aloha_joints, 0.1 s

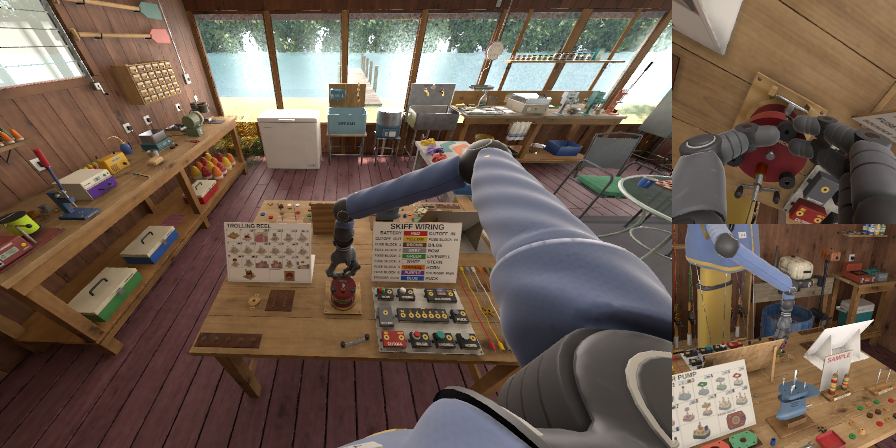R joints 89 43 -120 100 -59 -6 -126, 719 -301 105, 0 0 -100, 3 -100 0, 12, tips 0 -17 157, 15 20 161, -15 17 160. Torso joints 916. Base. Camera 137 -39 930, 72 -28 -63, -37 -93 0
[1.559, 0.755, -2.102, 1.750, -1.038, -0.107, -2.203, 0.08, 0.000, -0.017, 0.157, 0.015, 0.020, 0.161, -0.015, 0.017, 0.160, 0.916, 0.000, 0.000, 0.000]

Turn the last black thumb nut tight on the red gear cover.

[1.514, 0.771, -2.030, 1.740, -1.083, -0.127, -1.769, 0.00, 0.000, -0.007, 0.152, 0.015, 0.007, 0.154, -0.015, 0.007, 0.155, 0.916, 0.000, 0.000, 0.000]
